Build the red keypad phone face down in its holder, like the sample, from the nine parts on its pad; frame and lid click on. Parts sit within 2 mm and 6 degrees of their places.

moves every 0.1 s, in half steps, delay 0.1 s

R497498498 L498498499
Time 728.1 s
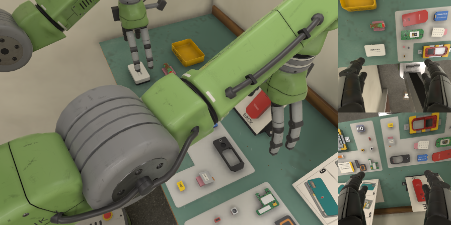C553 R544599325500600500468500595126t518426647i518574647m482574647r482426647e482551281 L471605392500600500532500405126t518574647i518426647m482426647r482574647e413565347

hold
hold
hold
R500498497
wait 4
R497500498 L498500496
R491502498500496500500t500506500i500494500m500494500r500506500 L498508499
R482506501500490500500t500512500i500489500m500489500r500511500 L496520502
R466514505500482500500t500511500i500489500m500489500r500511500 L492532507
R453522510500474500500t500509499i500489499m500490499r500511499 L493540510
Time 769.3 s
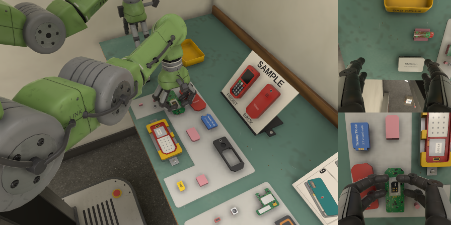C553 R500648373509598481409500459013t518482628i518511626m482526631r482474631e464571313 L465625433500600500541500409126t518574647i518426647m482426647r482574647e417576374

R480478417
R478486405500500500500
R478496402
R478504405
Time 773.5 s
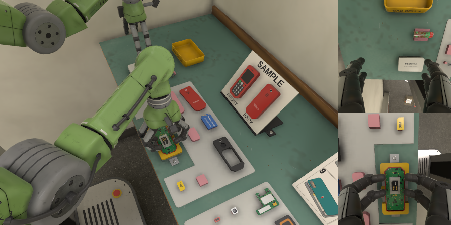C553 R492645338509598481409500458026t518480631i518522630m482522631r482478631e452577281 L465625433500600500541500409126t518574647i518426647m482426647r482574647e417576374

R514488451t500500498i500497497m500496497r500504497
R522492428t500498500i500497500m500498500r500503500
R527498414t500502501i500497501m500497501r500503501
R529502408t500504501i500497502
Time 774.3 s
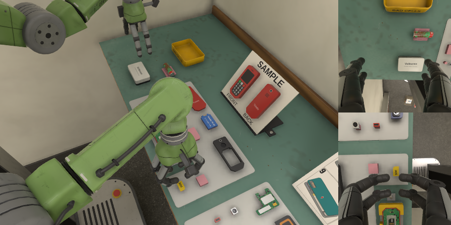C553 R502644309508598482409500459017t518483630i518516630m482515630r482485630e442576266 L465625433500600500541500409126t518574647i518426647m482426647r482574647e417576374

R510502468t500501501i500500501m500501501r500499501
R503502481t500500501
hold
Rr500498500
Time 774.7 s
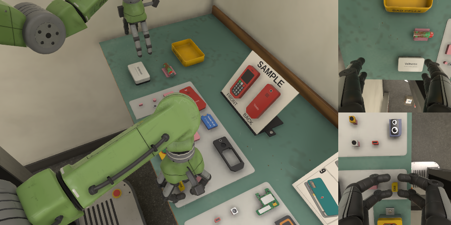C553 R504645303508598482409500458015t518484631i518515631m482515631r482485631e440576265 L465625433500600500541500409126t518574647i518426647m482426647r482574647e417576374

Rr500499500
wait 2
R499504499
R499508499
R499514499
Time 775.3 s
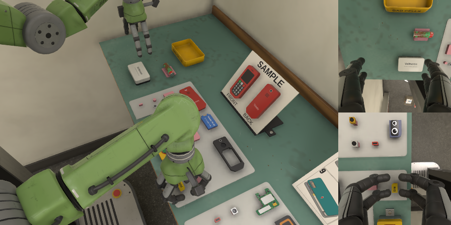C553 R504646303509598481409500458015t518484631i518515631m482516631r482484631e440576265 L465625433500600500541500409126t518574647i518426647m482426647r482574647e417576374

R499518499
R499514499
R499506499
R499502499
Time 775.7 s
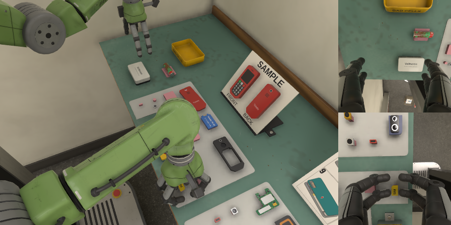C553 R504649303508598481409500458015t518484631i518515631m482516631r482484631e440577265 L465625433500600500541500409126t518574647i518426647m482426647r482574647e417576374

hold
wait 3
Rt500505500i500495500m500495500r500505500
hold
Rt500505500i500495500m500494500r500505500
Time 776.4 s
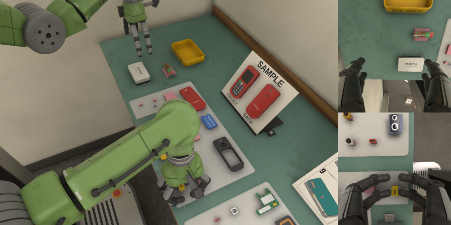C553 R504649303509598481409500458011t518487631i518514631m482514631r482486631e440577265 L465625433500600500541500409126t518574647i518426647m482426647r482574647e417576374

Rt500504500i500495500m500497500
Rt500503500i500495500m500499499r500500499
Rt500504500i500495500
Rt500504500i500496500
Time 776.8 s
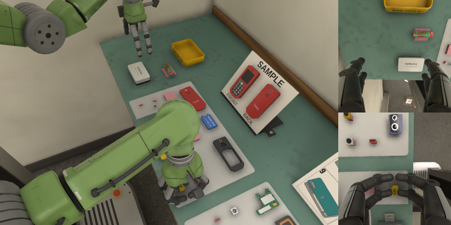C553 R504649303509598481409500458000t518492631i518508631m482512632r482487631e440577265 L465625433500600500541500409126t518574647i518426647m482426647r482574647e417576374

Rt500500499i500499499m500498499r500502499
R497496503t500500498i500497498m500495498r500504498
R494492513
R487484532t500502498i500496497m500494497r500506497
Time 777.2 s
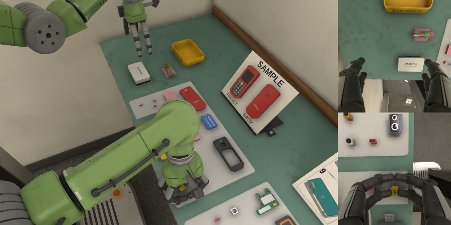C553 R504648304509598481409500458000t518492630i518506630m482512631r482487631e441577265 L465625433500600500541500409126t518574647i518426647m482426647r482574647e417576374

R481478553t500501499i500498498m500495497r500505498
R477478571i500498499
R472486582r500504498
R470496584m500496498
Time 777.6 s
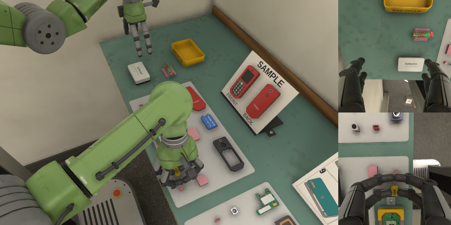C553 R500645316509598481409500458000t518492630i518505630m482512631r482487631e446577270 L465625433500600500541500409126t518574647i518426647m482426647r482574647e417576374

R472502582
R475506572
R479506556
R485504538
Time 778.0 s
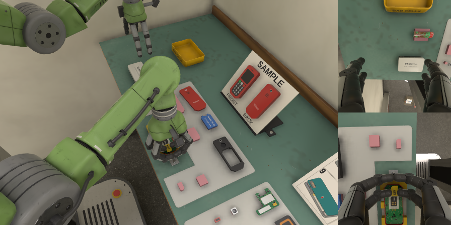C553 R494646333509598481409500458000t518492630i518505630m482512631r482487631e451578278 L465625433500600500541500409126t518574647i518426647m482426647r482574647e417576374

R493502520
R496500507
hold
hold
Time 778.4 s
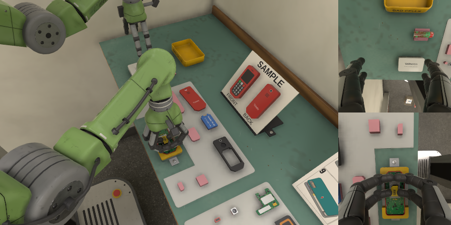C553 R493646336509598481409500458000t518492630i518505630m482512631r482487631e451578280 L465625433500600500541500409126t518574647i518426647m482426647r482574647e417576374

hold
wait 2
R500500497
R500502497
hold
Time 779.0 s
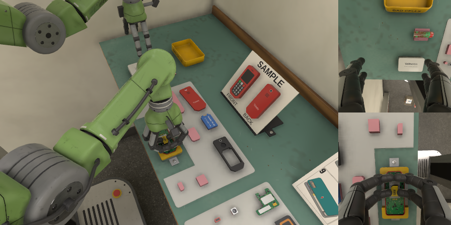C553 R493646336509598481409500458000t518492630i518505630m482512631r482487631e451578280 L465625433500600500541500409126t518574647i518426647m482426647r482574647e417576374

R499502499
R499500499
hold
hold
hold
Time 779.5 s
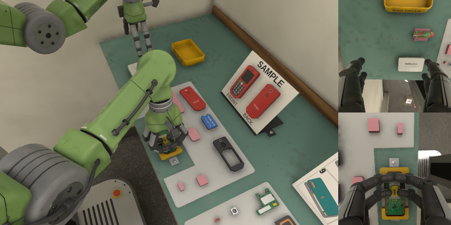C553 R493647336509598481409500458000t518492630i518505630m482512631r482487631e451578280 L465625433500600500541500409126t518574647i518426647m482426647r482574647e417576374

hold
Rt500500499i500499499r500504498
Rt500497500i500504500m500500499r500501499
Rt500493501i500509501m500503500r500498500
Rt500493501i500510501m500504500r500497500
Rm500504500r500497500
hold
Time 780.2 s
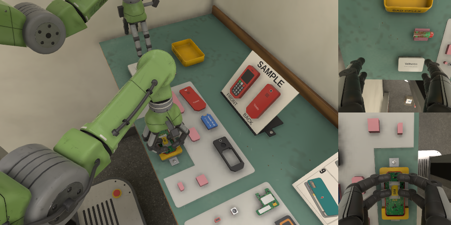C553 R493647336509598481409500458014t518485631i518515631m482515631r482484631e451578280 L465625433500600500541500409126t518574647i518426647m482426647r482574647e417576374

Rt500499500
hold
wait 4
R499496499t500495500i500506500m500505500r500495500
R501492499t500489500i500511500m500511500r500489500
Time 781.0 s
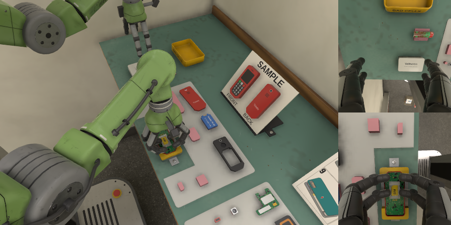C553 R493646336509598481409500458018t518483630i518517631m482517631r482483631e451578280 L465625433500600500541500409126t518574647i518426647m482426647r482574647e417576374

R508488497t500488501i500512500m500511500r500489500
R519486493501500501500t500492501i500508500r500492500
R543488491506500503500t500497500
R566492490509500502500
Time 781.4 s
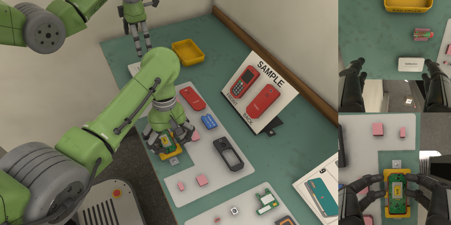C553 R498644335507598483409500458040t518471631i518528631m482528631r482472631e453578280 L465625433500600500541500409126t518574647i518426647m482426647r482574647e417576374

R580496486510500504500
R586498483512500505500
R590498484512500505500
R588500486510502504500
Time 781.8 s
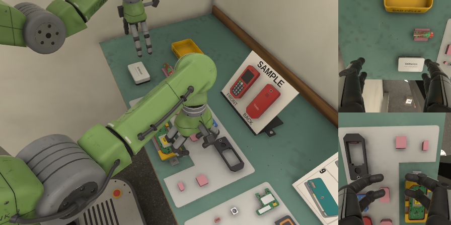C553 R518644333503600492409499459041t518472631i518528631m482528631r482472631e460577284 L465625433500600500541500409126t518574647i518426647m482426647r482574647e417576374

R584502484511502502500
R579502485511500502500
R565502488509500502500
R549502490506500500500
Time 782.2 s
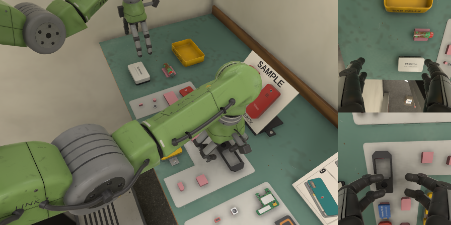C553 R533645331500600498409499459041t518472631i518528631m482528631r482472631e470576287 L466625433500600500541500409126t518574647i518426647m482426647r482574647e417576374

R528502493504500498500
R513500498
hold
R500498497500500500500
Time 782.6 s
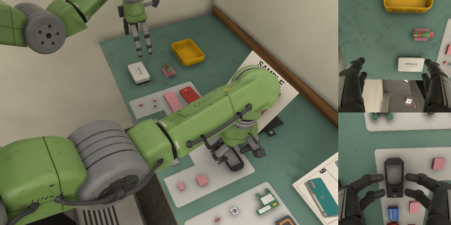C553 R536645330500600500409500459041t518472631i518528631m482528631r482472631e472576288 L465625433500600500541500409126t518574647i518426647m482426647r482574647e417576374

hold
hold
hold
R499504499
R499510499
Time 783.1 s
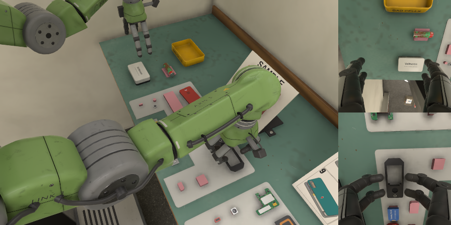C553 R536646330500600500409500459041t518472631i518528631m482528631r482472631e472576288 L465625433500600500541500409126t518574647i518426647m482426647r482574647e417576374

R499514499
R499514499
R499512499
R499508499
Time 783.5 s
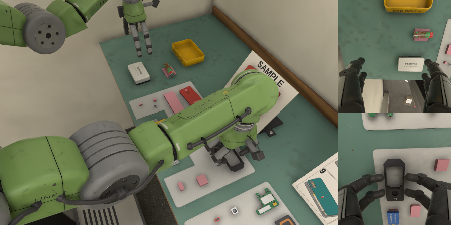C553 R536648330500600500409500459041t518472631i518528631m482528631r482472631e473577288 L465625433500600500541500409126t518574647i518426647m482426647r482574647e417576374

hold
hold
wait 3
Rt500508500i500495500m500495500r500505500
hold
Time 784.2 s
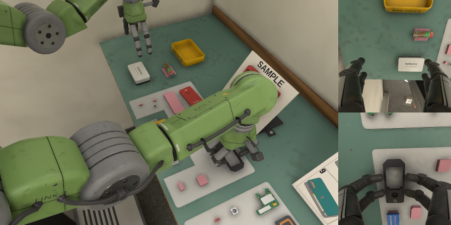C553 R536649330500600500409500459040t518472631i518528631m482528631r482472631e473577288 L465625433500600500541500409126t518574647i518426647m482426647r482574647e417576374

Ri500495500m500495500r500505500
Rt500499499i500499499m500499499r500502500
Rt500503497i500493496m500492496r500506497
Rt500507496i500487494m500486494r500512495
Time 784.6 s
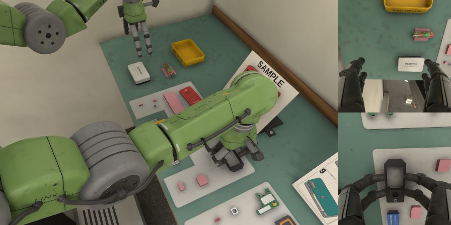C553 R536649330500600500409500459036t518475632i518527631m482527631r482475631e473577288 L465625433500600500541500409126t518574647i518426647m482426647r482574647e417576374

Rt500511495i500483492m500482492r500518491
hold
R494496500
R485492502
R465484509
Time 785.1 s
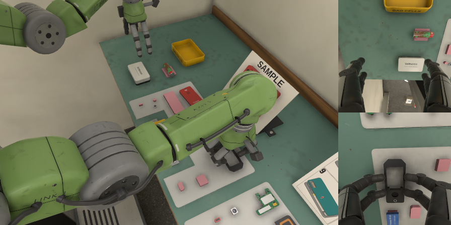C553 R534648331500600500409500459036t518474631i518527631m482526631r482475631e472577287 L466625433500600500541500409126t518574647i518426647m482426647r482574647e417576374

R440478516
R419478521e451498483 Le501502501
R408486525
R404494526
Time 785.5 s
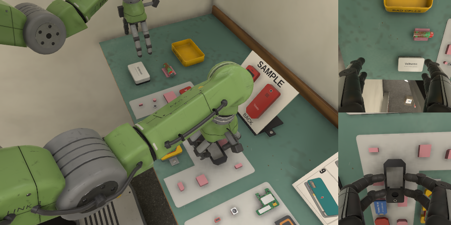C553 R517644336501600500409500459036t518474631i518527631m482526631r482475631e462577284 L465625433500600500541500409126t518574647i518426647m482426647r482574647e417576374

R405500525
R406502523501500501500
R409506523
R420508520
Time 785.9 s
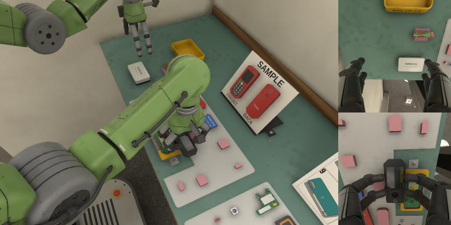C553 R500645340501600500409501459036t518474631i518527631m482526631r482475631e453579279 L465625433500600500541500409126t518574647i518426647m482426647r482574647e417576374

R437506516
R458504511
R476502505
R489502501
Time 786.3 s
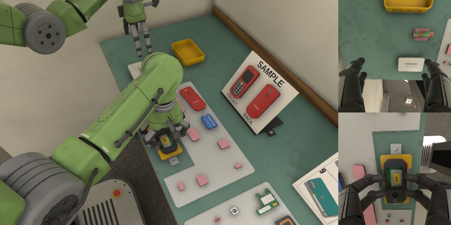C553 R490646343501600500409501459036t518474631i518527631m482526631r482475631e450580277 L465625433500600500541500409126t518574647i518426647m482426647r482574647e417576374

R496500499
hold
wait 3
R500500500500498500500
hold
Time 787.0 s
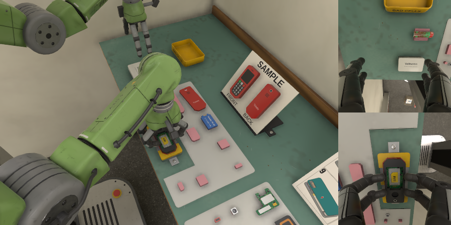C553 R490646343500600500409500459036t518474631i518527631m482526631r482475631e450580277 L465625433500600500541500409126t518574647i518426647m482426647r482574647e417576374

R499502499500498500500
R500502497
R500502497
hold
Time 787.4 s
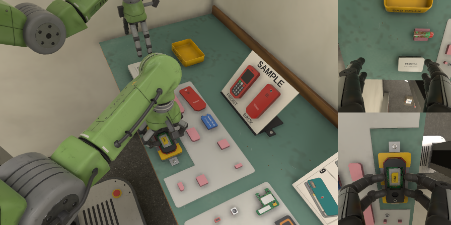C553 R490646343500600500409500458036t518474631i518527631m482526631r482475631e450580277 L465625433500600500541500409126t518574647i518426647m482426647r482574647e417576374

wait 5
R499504499
R499508499
R499512499
R499518499
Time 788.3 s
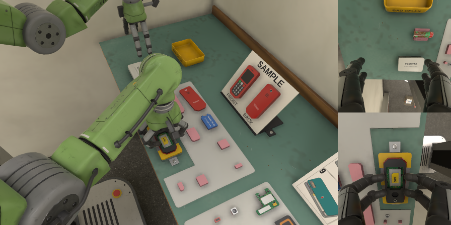C553 R490647343500600500409500458036t518474631i518527630m482527631r482475631e451580277 L465625433500600500541500409126t518574647i518426647m482426647r482574647e417576374

R499520499
hold
R499518499
hold
R499512499
R499506499
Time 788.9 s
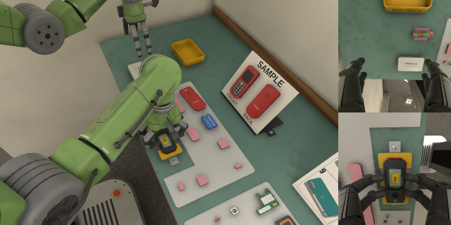C553 R490647343500600500409500458037t518475631i518527630m482527630r482475630e451580277 L465625432500600500541500409126t518574647i518426647m482426647r482574647e417576374

R499502499
R499500499
R499498499
hold
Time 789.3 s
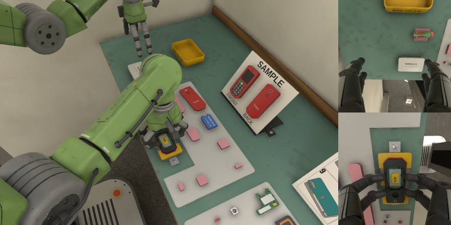C553 R490647343500600500409500458036t518475631i518527630m482527631r482475631e450580277 L465625433500600500541500409126t518574647i518426647m482426647r482574647e417576374

hold
Rt500505498i500491497m500490497r500509497
Rt500500499i500499500m500499500r500501500
Rt500499500i500501500m500501500r500499500
Rt500498500i500502500m500502500r500498500
R499500499t500498500i500503500m500503500
Rt500498500i500501500m500502500r500497500
hold
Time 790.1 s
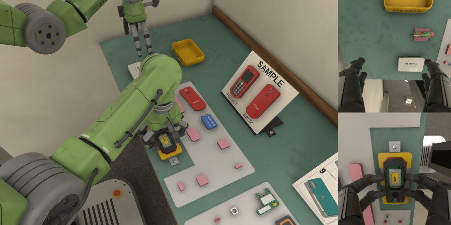C553 R490647343500600500409500458041t518472631i518529631m482529631r482472631e450580277 L465625433500600500541500409126t518574647i518426647m482426647r482574647e417576374

hold
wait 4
R499496499t500507500i500494500m500494500r500506500
R499492499t500512500i500489500m500489500r500512500
R498486509499496499500i500488500m500488500r500512500
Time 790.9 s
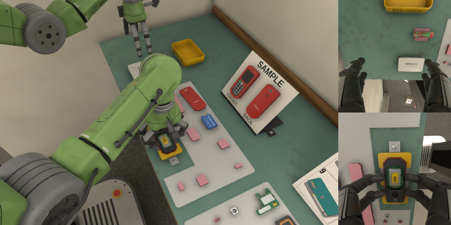C553 R490646343500600500409500458032t518478631i518526631m482525631r482475631e450580277 L465625433500600500541500409126t518574647i518426647m482426647r482574647e417576374

R496484526496492496500t500500499i500496498m500496498r500503498
R491488554491482492500t500500498i500495497m500495497r500504497
R487494580487474491500t500495500i500498500m500498500r500502500
R484502596485470489500t500501501i500497501m500497501r500503501
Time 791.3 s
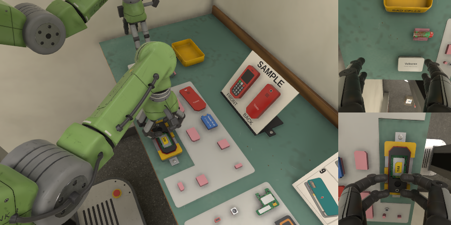C553 R489644353505600494415501447021t518480630i518517629m482517629r482483629e454578287 L465625433500600500541500409126t518574647i518426647m482426647r482574647e417576374

R482504597485470489500t500504501
R484506580487472491500t500505499i500496498m500495498r500505498
R489504560493478493500t500502500i500499500m500499500r500501500
R492504533496488496500t500502499i500496499m500496499r500504499
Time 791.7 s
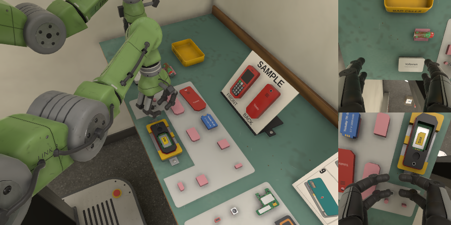C553 R486646371514598486427500432015t518484630i518515629m482514629r482486629e456574306 L465625433500600500541500409126t518574647i518426647m482426647r482574647e417576374

R495500514499494499500t500500501i500501501m500502501r500498501
hold
R500498500i500502501
hold
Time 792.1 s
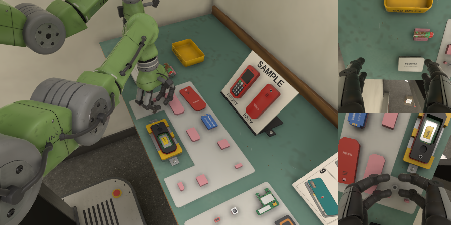C553 R486646373514598485429500430015t518484631i518515630m482516630r482484630e457573309 L465625433500600500541500409126t518574647i518426647m482426647r482574647e417576374

hold
hold
hold
R500504497e499514499 Le501510501
R500512497e500514500
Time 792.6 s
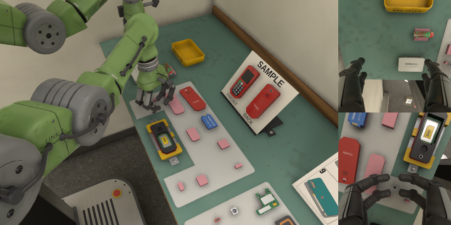C553 R486646373514598485429500430015t518484631i518515630m482516630r482484630e457574309 L465625433500600500541500409126t518574647i518426647m482426647r482574647e417577374

R498518496
R499518499
R499516499
R499508499
